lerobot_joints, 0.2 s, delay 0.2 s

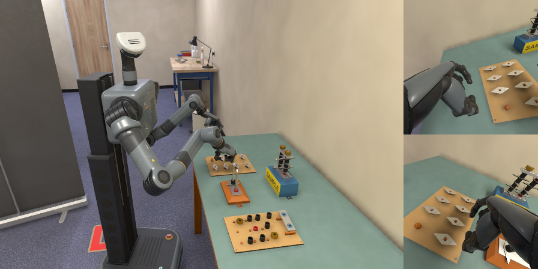R joints 31 34 -55 118 27 -71 65, 490 40 89, -16 29 -94, 96 26 -9, 21, tips 17 20 107, 26 71 109, 6 44 75, -13 40 66. L joints -12 -2 0 144 2 -95 29, 424 267 143, 9 -34 -94, -90 -43 7, 16, tips 17 -24 108, 26 -68 109, 6 -44 75, -13 -40 67. Torso joints 667. Base. Camera 478 -1142 754, -8 91 -40, 100 9 0
{"right_j1.pos": 31.2, "right_j2.pos": 33.9, "right_j3.pos": -54.7, "right_j4.pos": 117.9, "right_j5.pos": 27.1, "right_j6.pos": -70.6, "right_j7.pos": 64.8, "right_grip.pos": 22, "right_thumb_x.pos": 17.2, "right_thumb_y.pos": 20.1, "right_thumb_z.pos": 107.3, "right_index_x.pos": 26.2, "right_index_y.pos": 70.9, "right_index_z.pos": 109.0, "right_middle_x.pos": 5.6, "right_middle_y.pos": 43.8, "right_middle_z.pos": 75.0, "right_ring_x.pos": -13.1, "right_ring_y.pos": 40.3, "right_ring_z.pos": 66.5, "left_j1.pos": -12.0, "left_j2.pos": -1.6, "left_j3.pos": 0.5, "left_j4.pos": 144.0, "left_j5.pos": 2.3, "left_j6.pos": -95.0, "left_j7.pos": 29.2, "left_grip.pos": 16, "left_thumb_x.pos": 17.0, "left_thumb_y.pos": -24.2, "left_thumb_z.pos": 107.9, "left_index_x.pos": 25.9, "left_index_y.pos": -68.4, "left_index_z.pos": 109.1, "left_middle_x.pos": 5.6, "left_middle_y.pos": -44.0, "left_middle_z.pos": 74.5, "left_ring_x.pos": -13.1, "left_ring_y.pos": -40.0, "left_ring_z.pos": 66.6, "t1.pos": 666.9, "forward.pos": 0.0, "left.pos": 0.0, "turn_left.pos": 0.0}

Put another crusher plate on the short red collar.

{"right_j1.pos": 25.9, "right_j2.pos": 27.8, "right_j3.pos": -61.1, "right_j4.pos": 119.3, "right_j5.pos": 7.8, "right_j6.pos": -80.5, "right_j7.pos": 84.4, "right_grip.pos": 19, "right_thumb_x.pos": 17.2, "right_thumb_y.pos": 22.1, "right_thumb_z.pos": 107.4, "right_index_x.pos": 26.1, "right_index_y.pos": 70.9, "right_index_z.pos": 108.6, "right_middle_x.pos": 5.6, "right_middle_y.pos": 43.8, "right_middle_z.pos": 75.5, "right_ring_x.pos": -13.2, "right_ring_y.pos": 40.7, "right_ring_z.pos": 67.1, "left_j1.pos": -12.0, "left_j2.pos": -1.6, "left_j3.pos": 0.5, "left_j4.pos": 144.0, "left_j5.pos": 2.2, "left_j6.pos": -94.9, "left_j7.pos": 29.2, "left_grip.pos": 16, "left_thumb_x.pos": 17.0, "left_thumb_y.pos": -23.8, "left_thumb_z.pos": 107.9, "left_index_x.pos": 25.6, "left_index_y.pos": -69.1, "left_index_z.pos": 109.3, "left_middle_x.pos": 5.6, "left_middle_y.pos": -44.0, "left_middle_z.pos": 74.6, "left_ring_x.pos": -13.2, "left_ring_y.pos": -40.0, "left_ring_z.pos": 66.7, "t1.pos": 667.1, "forward.pos": 0.0, "left.pos": 0.0, "turn_left.pos": 0.0}
